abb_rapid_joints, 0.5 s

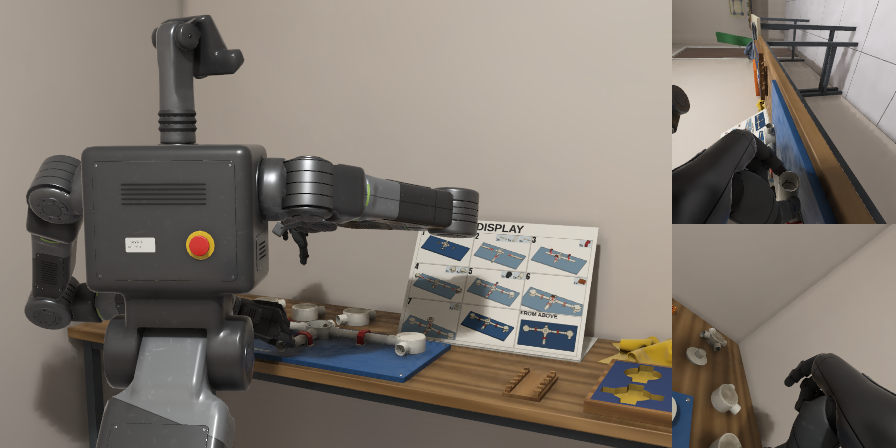R joints 72 56 -83 122 13 -42 55, 518 -120 204, 56 12 -82, 65 56 52, 51, tips 15 2 124, 15 92 125, 6 44 74, -10 40 66, -22 39 60. L joints 38 24 -88 120 5 -38 -24, 288 -129 37, 69 -37 -62, 41 91 -8, 10, tips 15 -29 124, 15 -63 126, 7 -44 63, -10 -43 56, -22 -42 51. Torso joints 297. Base. Camera -1348 -410 540, 98 10 -15, 10 -100 -1
T_ROB_R: MoveAbsJ [72.0,55.6,-83.0,122.4,13.2,-42.2,55.4], vmax, fine, tool0;
T_ROB_R: g_MoveTo 51.2;
T_ROB_R: Set_thumb [15.0,1.8,124.2];
T_ROB_R: Set_index [15.0,92.4,125.2];
T_ROB_R: Set_middle [6.3,43.5,74.1];
T_ROB_R: Set_ring [-9.6,40.2,65.6];
T_ROB_R: Set_little [-21.6,39.3,59.5];
T_ROB_L: MoveAbsJ [38.0,24.1,-87.9,119.5,4.8,-38.1,-24.3], vmax, fine, tool0;
T_ROB_L: g_MoveTo 9.5;
T_ROB_L: Set_thumb [15.2,-29.3,124.1];
T_ROB_L: Set_index [15.1,-63.3,125.5];
T_ROB_L: Set_middle [6.7,-44.4,62.9];
T_ROB_L: Set_ring [-10.1,-43.2,55.9];
T_ROB_L: Set_little [-21.8,-41.5,51.2];
Set_torso [297.4];
Set_base [0.0,0.0,0.0];

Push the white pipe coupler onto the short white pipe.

T_ROB_R: g_MoveTo 51.6;
T_ROB_R: Set_thumb [14.9,2.2,124.2];
T_ROB_R: Set_index [14.7,92.8,125.2];
T_ROB_R: Set_middle [6.3,44.2,73.4];
T_ROB_R: Set_ring [-9.6,40.3,65.2];
T_ROB_R: Set_little [-21.3,39.3,59.1];
T_ROB_L: MoveAbsJ [39.5,24.0,-88.8,118.3,6.4,-37.0,-25.1], vmax, fine, tool0;
T_ROB_L: g_MoveTo 0.0;
T_ROB_L: Set_thumb [16.0,-43.9,120.1];
T_ROB_L: Set_index [17.2,-49.2,121.3];
T_ROB_L: Set_middle [6.7,-44.5,62.9];
T_ROB_L: Set_ring [-10.3,-43.5,55.6];
T_ROB_L: Set_little [-21.3,-41.0,51.3];
